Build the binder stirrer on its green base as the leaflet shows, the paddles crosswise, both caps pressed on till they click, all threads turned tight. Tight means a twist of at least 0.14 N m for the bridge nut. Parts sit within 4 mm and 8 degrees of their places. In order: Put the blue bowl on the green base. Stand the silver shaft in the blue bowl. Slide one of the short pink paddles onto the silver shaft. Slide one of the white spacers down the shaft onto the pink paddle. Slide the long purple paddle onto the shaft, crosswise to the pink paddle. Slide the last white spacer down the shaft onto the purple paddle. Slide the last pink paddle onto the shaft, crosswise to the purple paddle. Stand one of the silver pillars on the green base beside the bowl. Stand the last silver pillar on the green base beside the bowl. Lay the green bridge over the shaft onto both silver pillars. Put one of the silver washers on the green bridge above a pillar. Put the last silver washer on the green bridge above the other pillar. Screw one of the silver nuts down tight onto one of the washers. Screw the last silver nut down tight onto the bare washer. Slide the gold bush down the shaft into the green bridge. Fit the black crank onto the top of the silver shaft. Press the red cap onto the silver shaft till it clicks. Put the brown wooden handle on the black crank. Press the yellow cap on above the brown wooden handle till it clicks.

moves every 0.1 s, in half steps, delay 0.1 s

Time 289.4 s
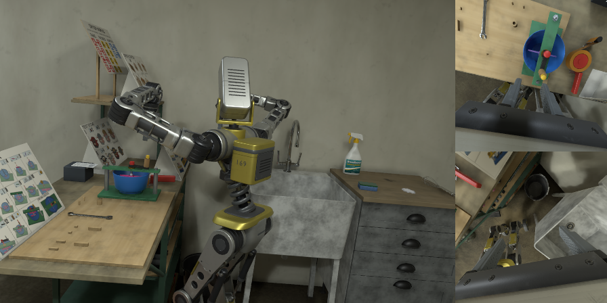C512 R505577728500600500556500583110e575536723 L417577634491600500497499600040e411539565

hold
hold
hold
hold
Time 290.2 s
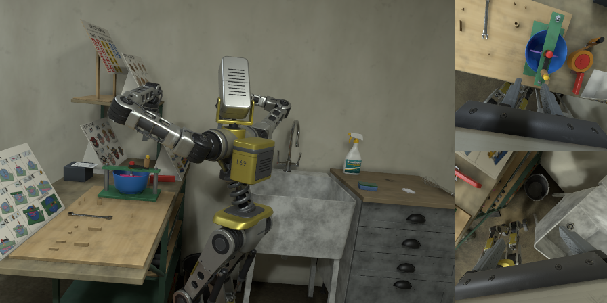C512 R505577728500600500556500583110e575536723 L417577633492600500496500600040e411538563

hold
hold
hold
hold
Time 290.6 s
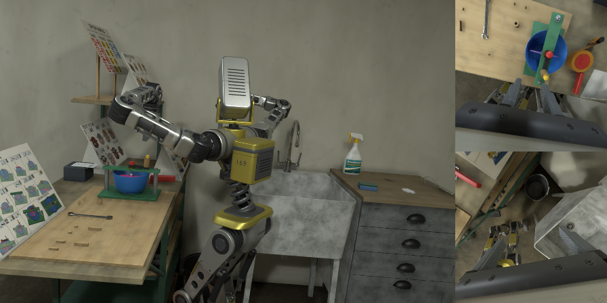C512 R505577728500600500556500583110e575536723 L417577633492600500496500600040e411538563

done
